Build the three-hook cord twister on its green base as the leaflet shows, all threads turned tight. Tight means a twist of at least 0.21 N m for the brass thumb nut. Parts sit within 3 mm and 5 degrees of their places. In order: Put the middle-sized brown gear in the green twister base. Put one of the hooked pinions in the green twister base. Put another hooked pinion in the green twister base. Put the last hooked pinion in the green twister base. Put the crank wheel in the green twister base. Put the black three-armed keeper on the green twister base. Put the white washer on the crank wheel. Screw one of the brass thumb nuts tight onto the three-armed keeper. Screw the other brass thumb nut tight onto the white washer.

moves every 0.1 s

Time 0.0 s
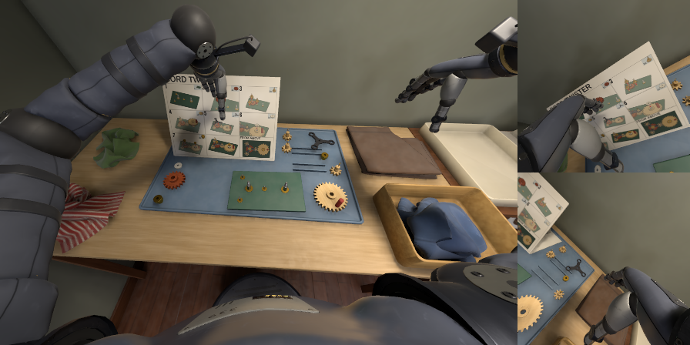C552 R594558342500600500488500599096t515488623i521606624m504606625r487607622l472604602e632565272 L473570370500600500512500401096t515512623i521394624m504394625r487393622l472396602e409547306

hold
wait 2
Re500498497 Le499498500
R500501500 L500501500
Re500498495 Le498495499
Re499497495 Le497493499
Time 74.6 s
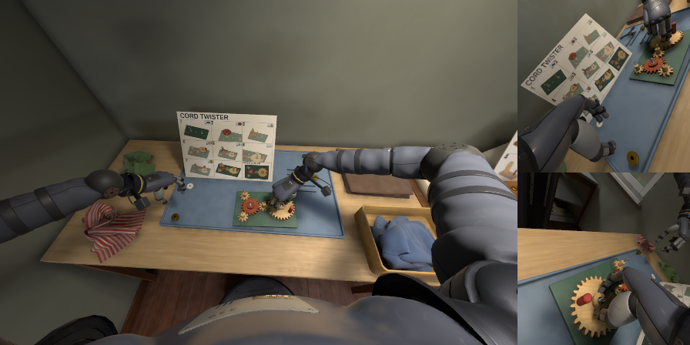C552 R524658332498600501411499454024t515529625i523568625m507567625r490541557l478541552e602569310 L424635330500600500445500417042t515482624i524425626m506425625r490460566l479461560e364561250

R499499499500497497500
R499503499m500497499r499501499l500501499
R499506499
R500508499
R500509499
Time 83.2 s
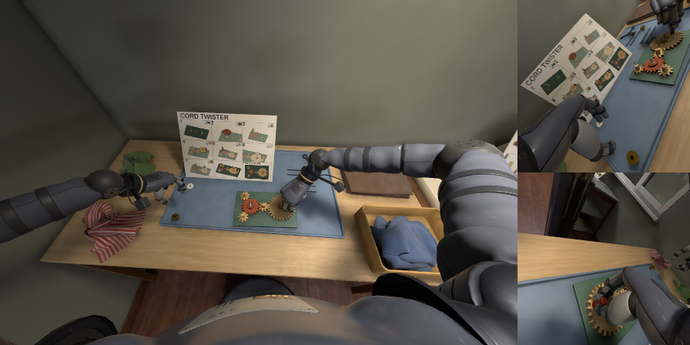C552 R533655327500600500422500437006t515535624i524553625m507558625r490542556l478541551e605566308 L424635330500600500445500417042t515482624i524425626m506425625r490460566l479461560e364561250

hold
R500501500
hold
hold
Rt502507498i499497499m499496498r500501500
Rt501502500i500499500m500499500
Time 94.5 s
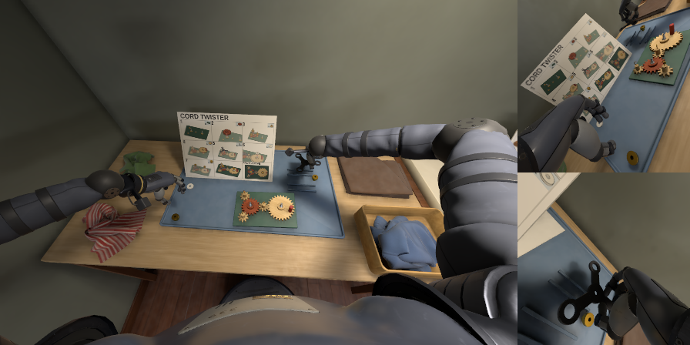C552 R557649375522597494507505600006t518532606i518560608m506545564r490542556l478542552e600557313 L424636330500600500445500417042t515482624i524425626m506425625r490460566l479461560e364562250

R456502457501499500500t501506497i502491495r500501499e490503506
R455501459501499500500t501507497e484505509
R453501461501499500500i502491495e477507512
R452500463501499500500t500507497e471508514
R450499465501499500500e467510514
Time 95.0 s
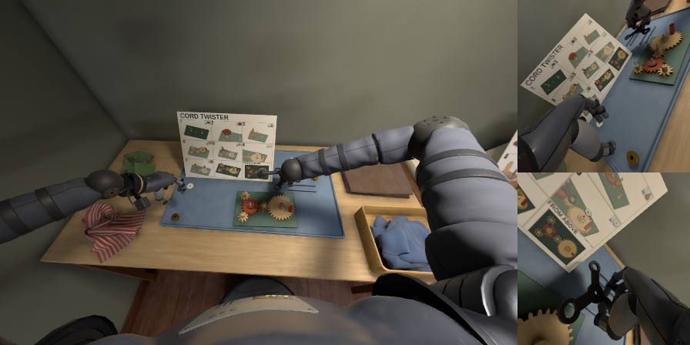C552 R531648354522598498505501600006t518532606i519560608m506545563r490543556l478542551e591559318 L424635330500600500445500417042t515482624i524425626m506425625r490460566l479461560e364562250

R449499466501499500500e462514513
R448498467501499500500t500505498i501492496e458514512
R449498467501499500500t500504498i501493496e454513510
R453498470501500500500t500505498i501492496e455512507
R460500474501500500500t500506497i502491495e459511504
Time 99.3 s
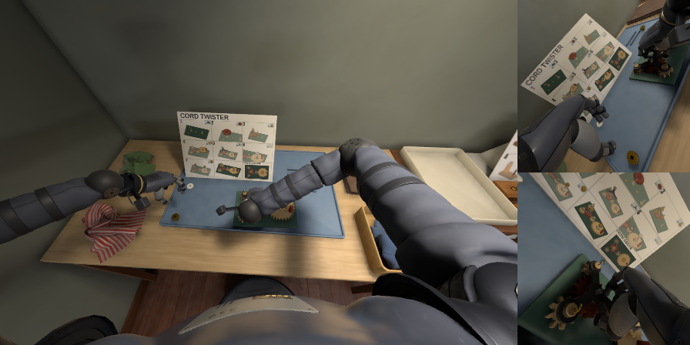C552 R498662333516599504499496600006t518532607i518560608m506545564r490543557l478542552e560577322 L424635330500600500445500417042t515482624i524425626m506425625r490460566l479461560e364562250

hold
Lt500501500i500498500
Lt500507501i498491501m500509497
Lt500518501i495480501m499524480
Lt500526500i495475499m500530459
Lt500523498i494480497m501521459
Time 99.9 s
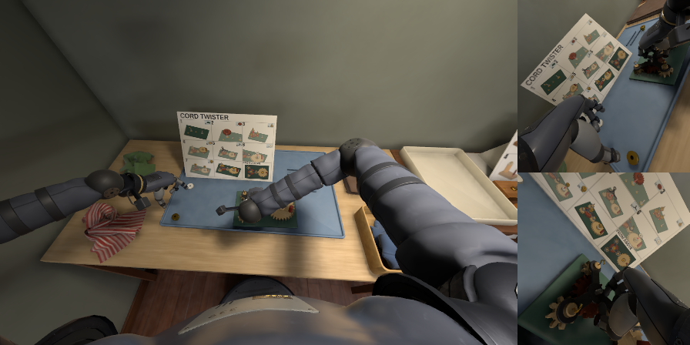C552 R498662333516599504499496600006t518532607i518560608m506545564r490543557l478542552e560577322 L424635330500600500445500417060t515503625i519401626m505454594r490460566l479461560e364562250

Li495489497m501507475
Lm501502491
Lm500500495
Lm500500496
Lm500499497
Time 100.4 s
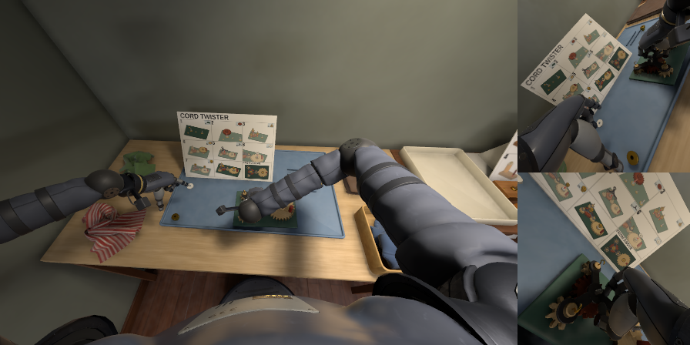C552 R498662333516599504499496600006t518532607i518560608m506545564r490543557l478542552e560577322 L424635330500600500445500417071t515512623i515394624m506457575r490460566l479461560e364562250

hold
Rt499501499i500497498 L500500502500498500500t500489501i500513502
Rt500501500i500499500 L499501506500493500500t500484501i500517499
Rt500498500i500501500 L499503512500485500500t500486499i500515497
Rt500497501i499503500 L498505518500477500500t500490494i500512487
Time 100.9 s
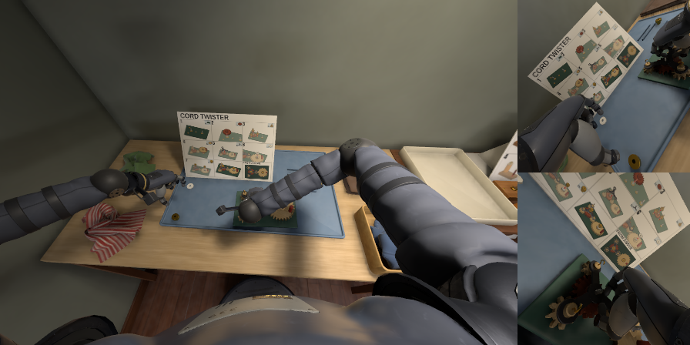C552 R498662333516599504499496600008t518530607i518561608m506545564r490543557l478542552e560577322 L423636334500600500459500409046t515496624i515412622m506456574r490460566l479461560e365563252

R500499500t500496500i500504500 L497506523501472501500t501489487i501512485
Rt499493500i499508499m500499502r500499502l500499501 L496506526501469501500t501490484i501511487
R500495500t499494500m500499505r500500503l500500503 L497506527501467500500t501491488i501503494e513516526
R501486500t499497499i499505500m500499507r500498505l500498505 L497506527501467501500i501502499e516516529
R502476501m500499507r500500504l500499503 L497507527501467501500t500497498i500501500e520518531
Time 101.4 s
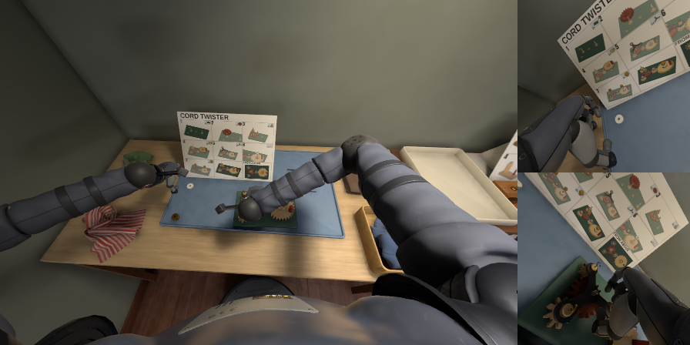C552 R498658333516599504499496600019t517523607i517570608m506544570r490542561l478540555e561575323 L421640348499600501518501402027t516482607i516424608m506456574r490460566l479461560e371572264

R505466502m500500505r500497504l501498504 L497510526501466501500i500503500l500500499e523520531
R515464502500499500500m500500503r500498504 L497514525501469501500t500497500i500505499m500500498r500500498l500500498e525520530
R529469504499499501500m500500502r500499503l501499503 L498519521500474500500t500499500i500501500m500500499r500500501l500501500e525519526
R543478507499499502500 L499523516500479500500i500499500m500500501r500500501l500500501e523517520
R552487509499498503500 L499525510501486501500m500500501l500500501
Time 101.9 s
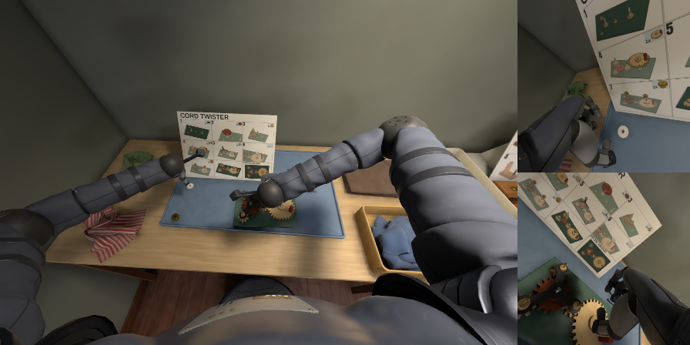C552 R513642336514599504497497600019t517524606i517570608m506543574r490540565l479539559e577562323 L420650360499600502563502423024t516480607i516427607m506456574r490460566l479461560e384582278

R557494510499498503500r500500501e564482478 L500525505501493501500
R559496509499498503500e562482471 L500521502
R558495509499498503500e561483464 L500513500
R558495510499498503500e560493454 L499506499
R558495510499499503500 L500501500500500500500
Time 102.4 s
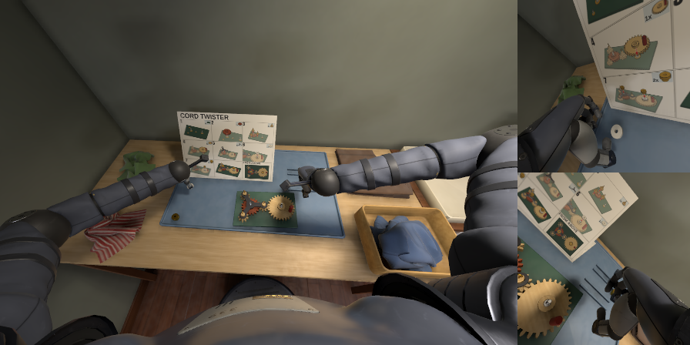C552 R545639341508600502493499600019t517524606i517570608m506543574r490540566l479539560e612554305 L419658361498600502566503425024t516481607i516426607m506456574r490460566l479461560e388587280

R559495509499499503500
R559495510499498503500e540498444
R559495510499498503500e533498445
R557495509500498503500
R553495509500499503500
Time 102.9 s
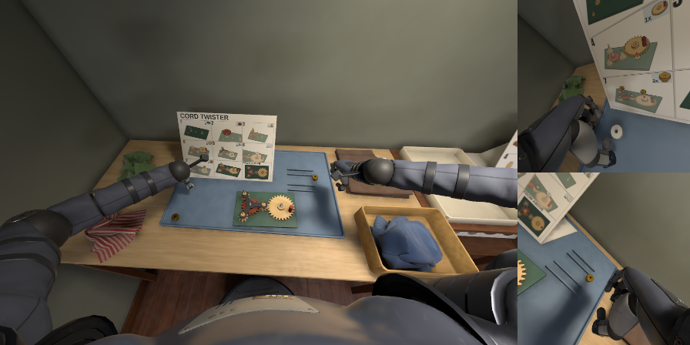C552 R577637347502600501490500599019t517524606i517570608m506543574r490540566l479539560e632552276 L419658361498600502566503425024t516481607i516426607m506456574r490460566l479461560e388587280

R545496508499499502500
R532497506500499501500
R519498503
R508499501500500500500
hold
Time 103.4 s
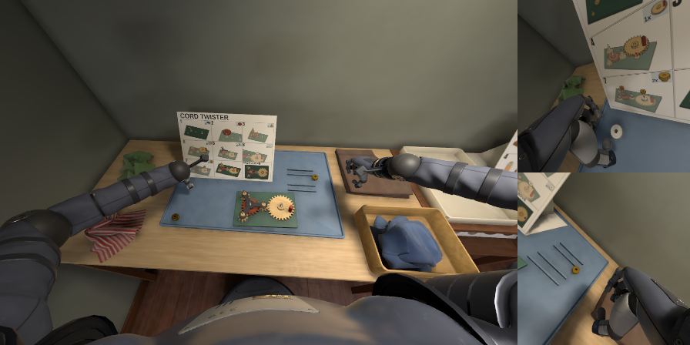C552 R590636349500600500489500599019t517524606i517570608m506543574r490540566l479539560e635552265 L419658361498600502566503425024t516481607i516426607m506456574r490460566l479461560e388587280

R499500500
hold
hold
hold
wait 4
L501510500
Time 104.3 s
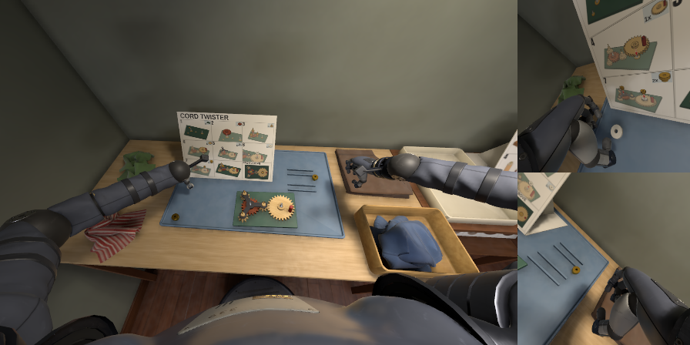C552 R589636349500600500489500599019t517524606i517570608m506543574r490540566l479539560e635552266 L419658361498600502566503425024t516481607i516426607m506456574r490460566l479461560e388587280

L501520501
L501525501
L500526500
L500520500
L500512499
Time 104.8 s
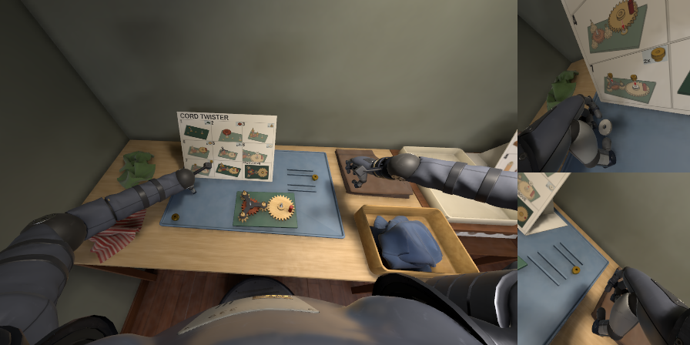C552 R589636349500600500489500599019t517524606i517570608m506543574r490540566l479539560e635552266 L420670361498600502566502425024t516481607i516426607m506456574r490460566l479461560e392592280

L500505500
hold
hold
Lt501496500i501504500
Li501505500
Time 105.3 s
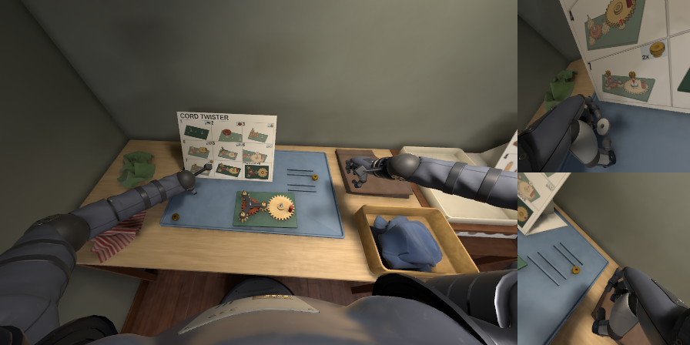C552 R589636349500600500489500599019t517524606i517570608m506543574r490540566l479539560e635552266 L420671361498600502566503425022t516479606i517428607m506456574r490460566l479461560e393593280

Lt501496500
Lt500497500i500505500
Lt500497500i500505500
Li500505500
Li500500501
Lt500500499i500501499m500500499r500500499l500500499
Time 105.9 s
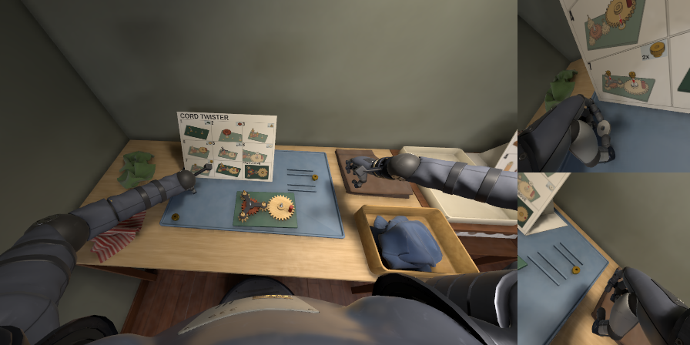C552 R589636349500600500489500599019t517524606i517570608m506543574r490540566l479539560e635552266 L420671361498600502566503425015t517475606i517434608m506456574r490460566l478461559e393593280

Lt500498499i500503498m500500497r500500497l500500497
Ll501500497
Lt501497500i501504499m500500497r500500497
Lm500500497r500500497l501499498
Li501505499m500500497r500500497l500500498
L500500500t500498499m500500497r500500497l500500498
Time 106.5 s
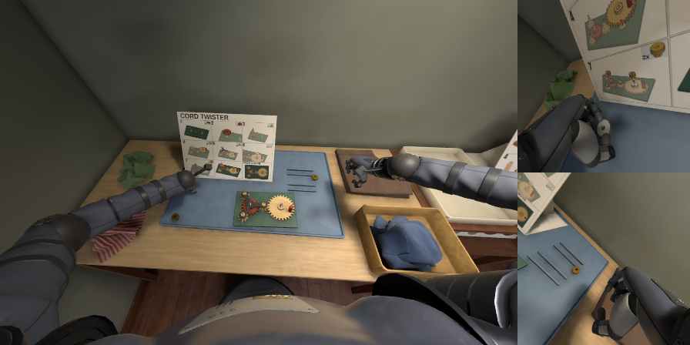C552 R589636349500600500489500599019t517524606i517570608m506543574r490540566l479539560e635552266 L420671361498600502566503425014t518474607i518434608m506456569r490460561l479460555e393593280

L500497500t499498499m500500497r500500497l500500498
L500493500
L500491500m500500497r500499498l500499498
L500489500e496493502
L499481500e493490502
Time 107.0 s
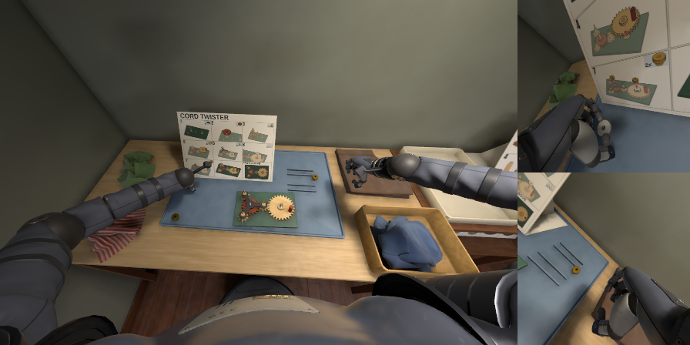C552 R589636349500600500489500599019t517524606i517570608m506543574r490540566l479539560e635552266 L420666361498600502566503425014t517474607i518434608m506456565r490459558l479459552e391591280

L499474500m500499500r499498499e491488500
L502469500e491487500
L506467498500502500500
L518473495500506499500
L531480492500510499500
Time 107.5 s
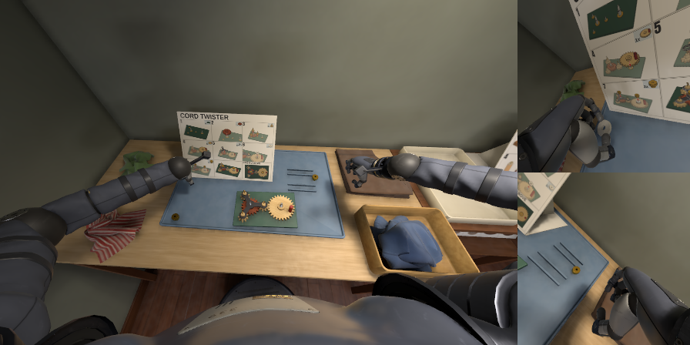C552 R589636349500600500489500599019t517524606i517570608m506543574r490540566l479539560e635552266 L426651359499600503561502421014t517474607i518434608m506455565r490458557l478459552e387585280

L545489488500514499500
L555497485501517499500e509504507
L558500483501518499500e512505509
L559500483501519498500e515507510
L560501483502519498500e517508511
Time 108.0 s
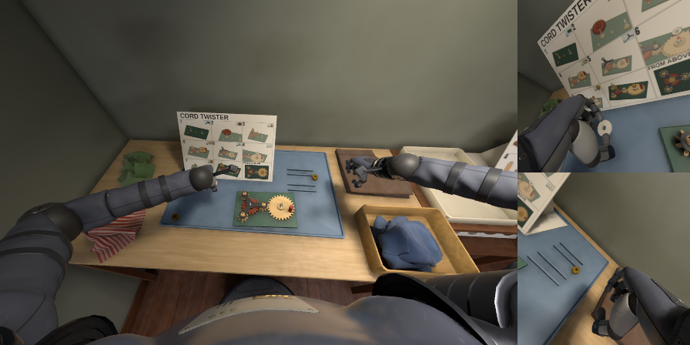C552 R589636349500600500489500599019t517524606i517570608m506543574r490540566l479539560e635552266 L456649351502600504532503405014t517474607i518434608m506455565r490458557l478459552e392587284

L560500483502519499500
L559500484502519499500
L559500484502519498500e524507513
L559500483502519499500e527506514
L559499483502519499500e529507513
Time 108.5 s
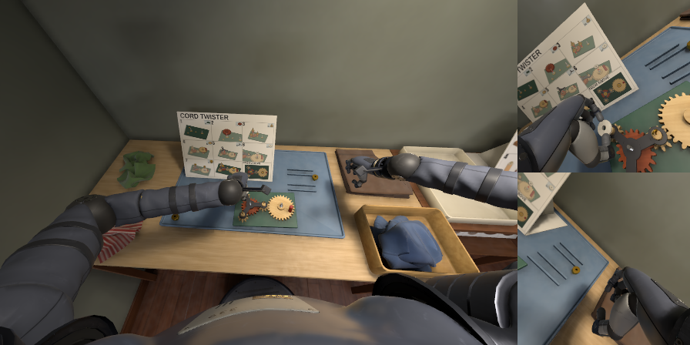C552 R589636349500600500489500599019t517524606i517570608m506543574r490540566l479539560e635552266 L489649342506600507496507400014t517474607i518434608m506455565r490458557l478459552e406592292

L559500483502518499500e531507512
L558500484503518499500e533505512
L554500485503517499500e531503511
L547500486502515499500
L534499490501511499500
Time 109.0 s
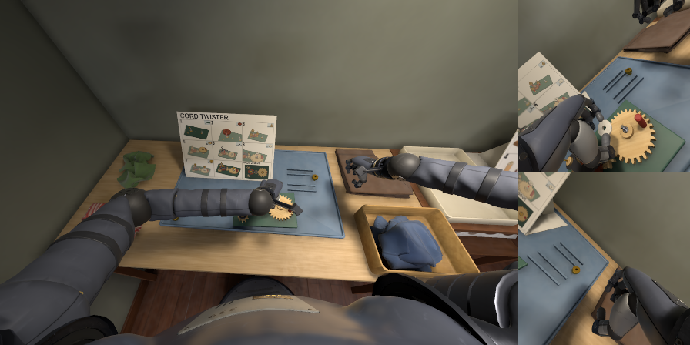C552 R589636349500600500489500599019t517524606i517570608m506543574r490540566l479539560e635552266 L519649334510599509466511407014t517474607i518434608m506455565r490458557l478459552e424595298

L522500494501507499500
L510500497501504499500
L502500499
hold
hold
hold
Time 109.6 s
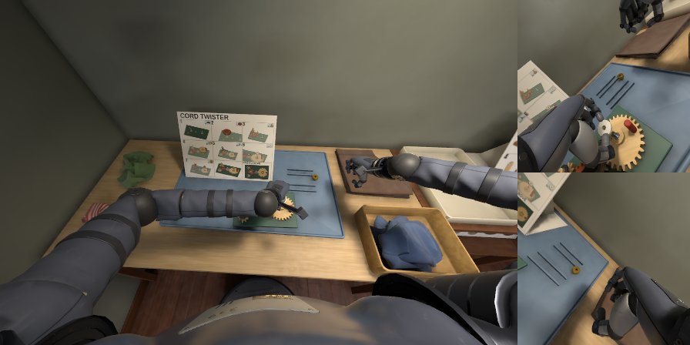C552 R589636349500600500489500599019t517524606i517570608m506543574r490540566l479539560e635552266 L523649333511599509461513409014t517474607i518434608m506455565r490458557l478459552e427595298

hold
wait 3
L501508500494500503500
L501516501489500505500
L501515501491501504500
L500512501495501502500e505498502
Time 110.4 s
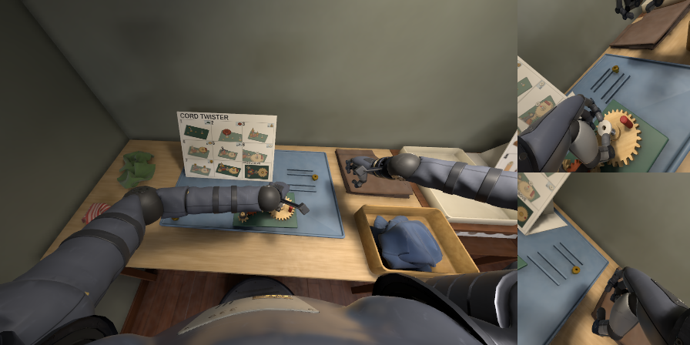C552 R589636349500600500489500599019t517524606i517570608m506543574r490540566l479539560e635552266 L523654332506600498460500408014t517474607i518434608m506455565r490458557l478459552e430595299

L500509500e503499501
L500506500
L499504499
hold
L500500500
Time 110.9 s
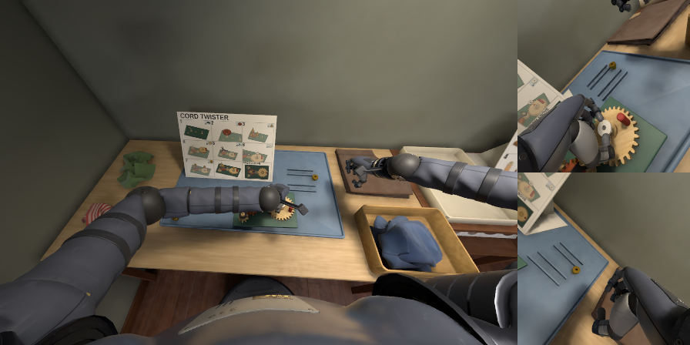C552 R589636349500600500489500599019t517524606i517570608m506543574r490540566l479539560e635552266 L523657332505600496460499408014t517474607i518434608m506455565r490458557l478459552e431595299

hold
L500500500
L500504500
L500509500
L500510500
R500500500 L499508500
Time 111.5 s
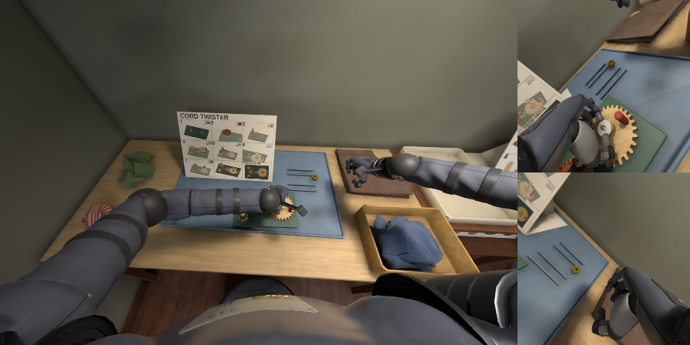C552 R589636349500600500489500599019t517524606i517570608m506543574r490540566l479539560e635552266 L523660333505600496460499408014t517474607i518434608m506455565r490458557l478459552e432596298

hold
L500501499
hold
L500500500
Li500504499
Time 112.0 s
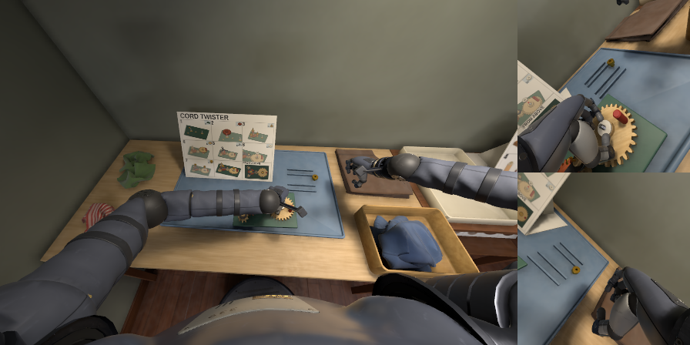C552 R589636349500600500489500599019t517524606i517570608m506543574r490540566l479539560e635552266 L523661332505600496460499408014t517474607i518434608m506455565r490458557l478459552e432597298

Lt500499500i500501500
Lt500501500i500499500
Lt500503500i500498500
Lt500504501i500496500
Lt500505500i500495500
